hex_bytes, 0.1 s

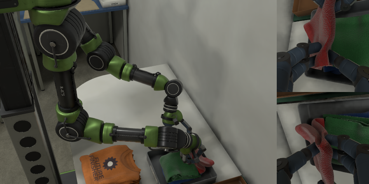R 236 1014 765, 29 94 15, -90 33 -29, 4, tips 0 -11 142, 12 11 144, -12 11 144. L 207 1011 857, 51 74 -44, -86 43 -28, 3, tips 0 11 143, 12 -10 145, -12 -9 144. Base. Camera 1152, 0 65 76, 100 0 0

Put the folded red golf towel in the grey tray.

80084D813812809808FFF8008008008008008008008008007F885480680E806800FFF800800800800800800800800800800800800
